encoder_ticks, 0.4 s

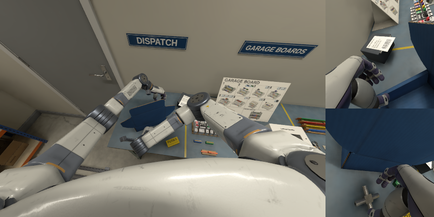R joints 59 0 -119 97 26 -96 135, 363 54 61, 0 0 -100, 94 -34 0, 55, tips 15 12 125, 24 82 125, 6 82 125, -10 40 66, -22 39 60. L joints 54 0 -53 39 77 -65 -53, 600 -54 120, -20 -4 -98, -23 97 0, 29, tips 15 -25 125, 21 -68 126, 4 -69 125, -12 -69 122, -28 -72 109. Torso joints 912. Base. Head -8 57. Camera 119 -10 760, 54 -7 -84, -13 -99 0
2716,2045,698,3148,2347,959,3583,55,15,12,125,24,82,125,6,82,125,-10,40,66,-22,39,60,2660,2046,1449,2493,2923,1303,1447,29,15,-25,125,21,-68,126,4,-69,125,-12,-69,122,-28,-72,109,912,0,0,2048,1962,2695

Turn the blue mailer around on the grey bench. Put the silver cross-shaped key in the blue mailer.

2644,2043,702,3062,2287,998,3563,41,15,18,125,24,74,125,6,74,125,-10,40,65,-21,39,59,2688,1977,1396,2279,3032,1365,1298,13,15,-31,125,21,-57,126,4,-61,125,-12,-61,122,-28,-64,109,913,0,0,2048,1964,2694
